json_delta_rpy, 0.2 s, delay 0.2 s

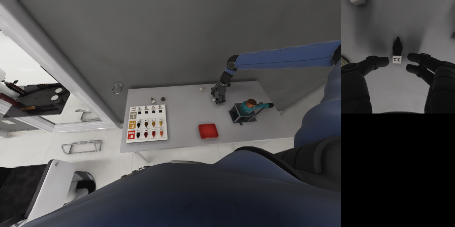R 694 -501 848, 1 0 -100, -99 -16 0, 41, tips 0 -32 159, 15 31 160, -15 31 160. Base. Head -9 59. Camera 124 -19 1661, 51 -7 -86, -15 -99 0

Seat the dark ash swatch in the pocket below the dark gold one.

{"arm": {"position": {"x": 1.5, "y": 4.1, "z": -11.6}, "grip": 0.20, "thumb": {"thumb_x": 0.0, "thumb_y": 6.6, "thumb_z": 0.0}, "index": {"index_x": 0.0, "index_y": -5.1, "index_z": 0.1}, "middle": {"middle_x": 0.0, "middle_y": -5.0, "middle_z": 0.1}}}
